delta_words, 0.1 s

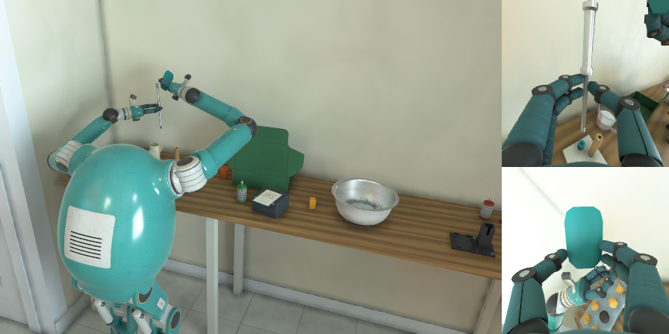R -367 589 1985, -62 3 79, 63 62 47, 48, tips 0 -35 146, 12 28 146, -12 31 146. L -424 720 2033, 80 2 60, 60 -16 -79, 3, tips 0 11 145, 12 -9 146, -12 -9 146. Base. Camera 1027, 2 45 89, 100 -3 0

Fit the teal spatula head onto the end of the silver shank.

R left 6 up 15 away 15 tipaway 13 ccw 3 tipright 9 close 15t500504500i500500500m500494499 L right 0 close 3t500489495i500509496m500509496 B500500500
